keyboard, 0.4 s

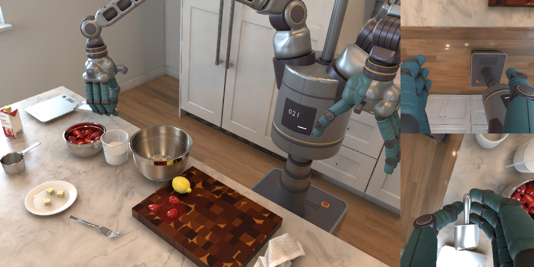R -357 805 1372, 13 99 -10, -30 -5 -95, 14, tips 0 -23 232, 37 18 234, 0 19 235, -37 16 234. L 506 632 915, 0 100 0, -77 0 64, 202, tips 0 120 232, 37 -117 234, 0 -117 234, -37 -117 234. Camera 900, 3 56 83, 100 -5 0

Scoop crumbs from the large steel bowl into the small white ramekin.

R> d42 r67 s44 k6 e1 l5 x14
